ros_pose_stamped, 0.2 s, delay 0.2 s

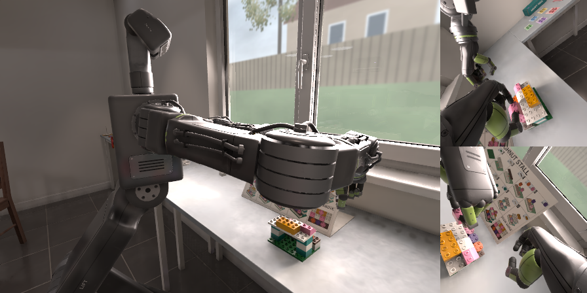R 500 -312 914, 0 0 -100, 72 70 0, 5, tips 18 32 106, 18 62 108, 6 43 74, -10 40 66, -21 39 60. L 408 -188 900, 0 1 -100, -33 94 1, 11, tips 17 -29 106, 18 -64 108, 6 -45 63, -10 -43 56, -22 -42 51. Base. Camera -19 -738 1234, 35 91 -22, 93 -37 -3
right_pose: {position: {x: 0.5003, y: -0.3115, z: 0.9141}, orientation: {x: -0.390, y: -0.921, z: -0.001, w: 0.002}}
right_gripper: {position: 0.0054}
right_thumb: {thumb_x: 0.0176, thumb_y: 0.0323, thumb_z: 0.1059}
right_index: {index_x: 0.0179, index_y: 0.0620, index_z: 0.1076}
right_middle: {middle_x: 0.0064, middle_y: 0.0435, middle_z: 0.0739}
right_ring: {ring_x: -0.0099, ring_y: 0.0397, ring_z: 0.0658}
right_little: {little_x: -0.0213, little_y: 0.0389, little_z: 0.0597}
left_pose: {position: {x: 0.4075, y: -0.1879, z: 0.9003}, orientation: {x: -0.167, y: 0.986, z: 0.005, w: 0.002}}
left_gripper: {position: 0.0110}
left_thumb: {thumb_x: 0.0174, thumb_y: -0.0289, thumb_z: 0.1065}
left_index: {index_x: 0.0176, index_y: -0.0645, index_z: 0.1076}
left_middle: {middle_x: 0.0062, middle_y: -0.0454, middle_z: 0.0631}
left_ring: {ring_x: -0.0100, ring_y: -0.0433, ring_z: 0.0563}
left_little: {little_x: -0.0222, little_y: -0.0417, little_z: 0.0509}
base: {forward: 0.0000, left: 0.0000, turn_left: 0.000}

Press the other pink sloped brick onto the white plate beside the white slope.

right_pose: {position: {x: 0.5003, y: -0.3114, z: 0.9119}, orientation: {x: -0.389, y: -0.921, z: 0.000, w: 0.001}}
right_gripper: {position: 0.0059}
right_thumb: {thumb_x: 0.0176, thumb_y: 0.0322, thumb_z: 0.1060}
right_index: {index_x: 0.0176, index_y: 0.0617, index_z: 0.1075}
right_middle: {middle_x: 0.0064, middle_y: 0.0435, middle_z: 0.0737}
right_little: {little_x: -0.0210, little_y: 0.0389, little_z: 0.0598}
left_pose: {position: {x: 0.4022, y: -0.2110, z: 0.8797}, orientation: {x: -0.150, y: 0.989, z: 0.001, w: 0.000}}
left_gripper: {position: 0.0000}
left_thumb: {thumb_x: 0.0176, thumb_y: -0.0358, thumb_z: 0.1035}
left_index: {index_x: 0.0188, index_y: -0.0575, index_z: 0.1047}
left_middle: {middle_x: 0.0062, middle_y: -0.0454, middle_z: 0.0630}
left_ring: {ring_x: -0.0101, ring_y: -0.0435, ring_z: 0.0561}
left_little: {little_x: -0.0220, little_y: -0.0417, little_z: 0.0508}
base: {forward: -0.0002, left: -0.0001, turn_left: 0.000}
